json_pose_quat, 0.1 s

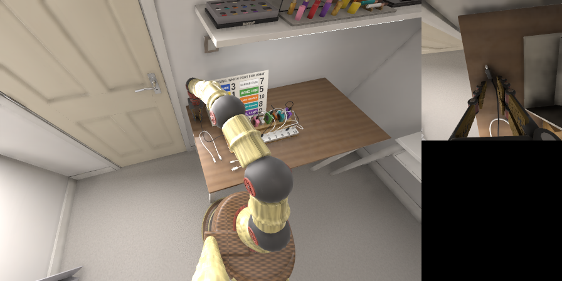R 698 292 23, -1 -1 -100, 22 -97 1, 27. Base. Camera 47 196 815, 51 0 -86, 1 -100 0
{"arm": {"position": [0.698, 0.292, 0.023], "rotation": [0.004, 0.994, 0.113, -0.004], "gripper": 0.027}, "base": [0.000, 0.000, 0.000]}

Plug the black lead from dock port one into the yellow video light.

{"arm": {"position": [0.700, 0.292, 0.019], "rotation": [0.003, 0.994, 0.113, -0.003]}}
